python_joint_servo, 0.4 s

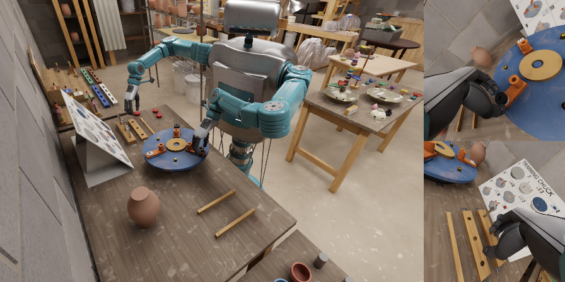R joints 112 101 -118 111 93 -42 -17, 399 -460 112, 0 0 -100, 92 39 0, 35, tips 15 22 124, 24 72 125, 6 71 126. L joints 95 17 -103 127 47 -97 119, 392 29 124, -2 -2 -100, -99 -11 2, 35, tips 15 -22 124, 23 -72 126, 7 -72 125. Torso joints 293. Base. Camera 910 509 706, -61 -50 -61, -65 76 3
right.servo_j([1.948, 1.768, -2.057, 1.942, 1.618, -0.733, -0.300])
right.gripper.move(0.035)
right.move_thumb(0.015, 0.022, 0.124)
right.move_index(0.024, 0.072, 0.125)
right.move_middle(0.006, 0.071, 0.126)
left.servo_j([1.662, 0.293, -1.800, 2.224, 0.828, -1.698, 2.077])
left.gripper.move(0.035)
left.move_thumb(0.015, -0.022, 0.124)
left.move_index(0.023, -0.072, 0.126)
left.move_middle(0.007, -0.072, 0.125)
torso.move(0.293)
base.move(0.000, 0.000, 0.000)

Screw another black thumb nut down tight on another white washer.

right.servo_j([1.951, 1.772, -2.050, 1.946, 1.619, -0.740, -0.298])
right.move_thumb(0.015, 0.021, 0.124)
left.servo_j([1.701, 0.132, -1.807, 2.075, 1.064, -1.872, 2.473])
left.gripper.move(0.034)
left.move_middle(0.007, -0.071, 0.125)
torso.move(0.291)
